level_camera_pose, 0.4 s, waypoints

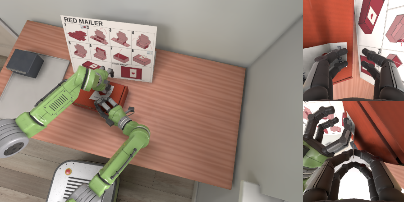R -226 864 258, -74 23 64, -14 87 -48, 0, tips 19 -4 146, 18 5 146, -18 5 146, -18 -5 146. L -208 888 374, 10 93 36, 26 -38 89, 35, tips 19 28 146, 18 -22 145, -18 -22 145, -18 28 147. Base. Camera 981, 1 96 29, 100 -1 0
R444716314426523564486587452000t500500500i500500500m500500500r500500500 L448722343510593536526462589035t500500500i500500500m500500500r500500500 B500500500

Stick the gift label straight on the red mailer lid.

R444716315426523564486587452000t500524486i500467476m500466475r500535475 L447724342510593536526463589046i500489503m500488503r500500499
